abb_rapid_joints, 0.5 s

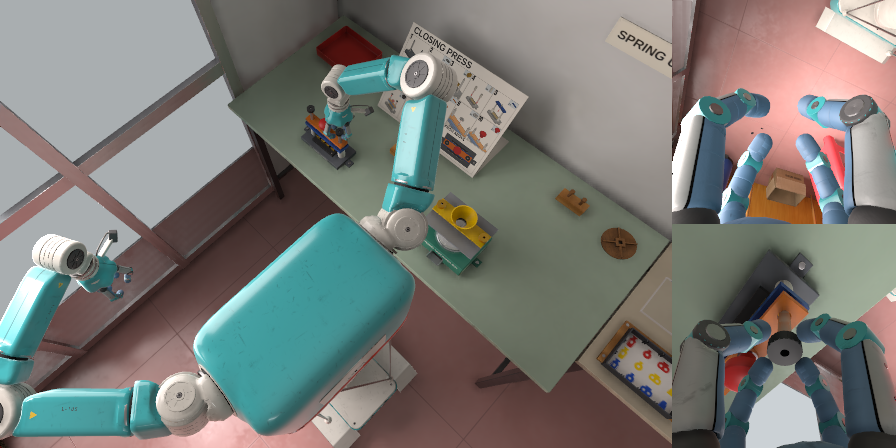R joints -59 135 36 98 121 -53 -68, 411 -462 151, 2 3 -100, 9 100 3, 30, tips 0 -22 123, 22 0 123, 0 22 123, -22 0 123. L joints 88 72 -66 114 -75 94 -49, 415 269 275, 0 0 -100, -34 -94 0, 32, tips 0 23 123, 23 0 123, 0 -22 123, -23 0 123. Torso joints 416. Base. Camera -193 41 1258, 32 -23 -92, -69 -72 -6
T_ROB_R: MoveAbsJ [-58.8,135.0,36.3,98.1,120.6,-53.3,-68.1], vmax, fine, tool0;
T_ROB_R: g_MoveTo 30.4;
T_ROB_R: Set_thumb [0.0,-22.1,123.2];
T_ROB_R: Set_index [21.7,0.0,122.7];
T_ROB_R: Set_middle [0.0,21.7,122.8];
T_ROB_R: Set_ring [-21.8,0.0,122.9];
T_ROB_L: MoveAbsJ [87.7,72.5,-66.4,113.5,-75.5,94.5,-48.6], vmax, fine, tool0;
T_ROB_L: g_MoveTo 31.9;
T_ROB_L: Set_thumb [0.0,22.9,123.0];
T_ROB_L: Set_index [23.0,0.0,122.8];
T_ROB_L: Set_middle [0.0,-22.3,123.4];
T_ROB_L: Set_ring [-22.8,0.0,123.3];
Set_torso [415.7];
Set_base [0.0,0.0,0.0];

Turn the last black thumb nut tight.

T_ROB_R: MoveAbsJ [-60.1,135.8,37.5,96.3,122.2,-55.2,-132.4], vmax, fine, tool0;
T_ROB_R: g_MoveTo 21.5;
T_ROB_R: Set_thumb [0.0,-17.6,123.2];
T_ROB_R: Set_index [18.2,0.0,122.7];
T_ROB_R: Set_middle [0.0,18.2,122.8];
T_ROB_R: Set_ring [-17.8,0.0,122.9];
T_ROB_L: g_MoveTo 31.4;
T_ROB_L: Set_thumb [0.0,22.7,123.7];
T_ROB_L: Set_index [23.1,0.0,122.7];
T_ROB_L: Set_middle [0.0,-22.4,123.4];
T_ROB_L: Set_ring [-22.3,0.0,123.4];
